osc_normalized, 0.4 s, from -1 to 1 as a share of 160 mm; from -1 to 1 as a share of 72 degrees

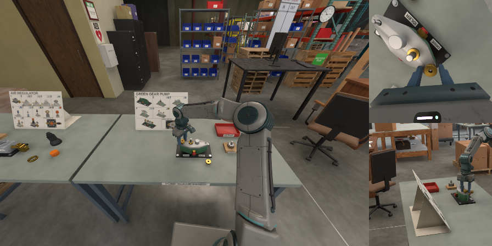R 560 229 88, 1 -2 -100, -80 59 -2, 41. Camera 10 159 649, 80 8 -60, 10 -99 0

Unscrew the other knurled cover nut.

[0.000, -0.002, -0.001, 0.006, -0.014, -0.613, 0.25]
